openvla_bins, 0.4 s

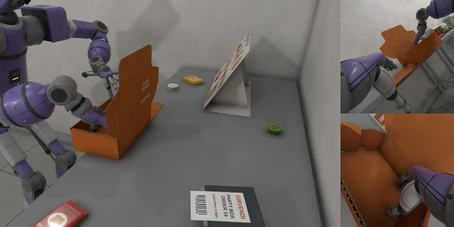R -198 93 818, 0 88 47, 99 -7 12, 60, tips 15 10 124, 21 85 125, 4 85 125, -12 85 122. L -245 -88 1133, 40 91 -9, -47 29 84, 96, tips 15 12 123, 21 -101 126, 4 -107 125, -13 -107 122. Base. Camera 1336, 0 -88 -47

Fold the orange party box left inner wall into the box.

128 128 128 128 128 128 166 127 127 128 128 128 128 128 128 128 128 128 128 131 163 140 87 130 89 255 128 128 128 128 128 128 128 128 128 128 128 128 128 128 128
